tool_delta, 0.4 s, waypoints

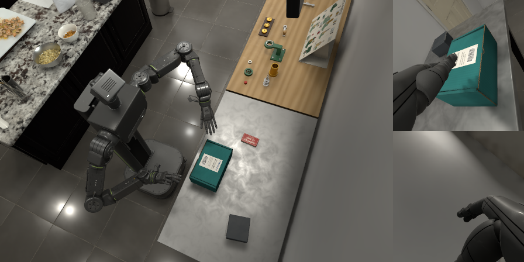R -207 1332 368, 94 23 -26, 23 -97 -3, 81, tips 12 -11 103, 20 88 105, 5 90 105, -8 34 56, -18 33 50. L -62 1366 707, 1 100 -5, -20 5 98, 24, tips 47 -87 63, 23 -119 84, 4 -129 86, -15 -122 82, -33 -104 71. Base. Camera 1549, -8 90 43, 100 9 0

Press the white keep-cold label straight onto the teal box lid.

R500500500500500500500t500500500i500501500m500500500r500500500l500500500 L492537486499499483500t500500500i501497496m500500500r500500500l500500500 B500500500
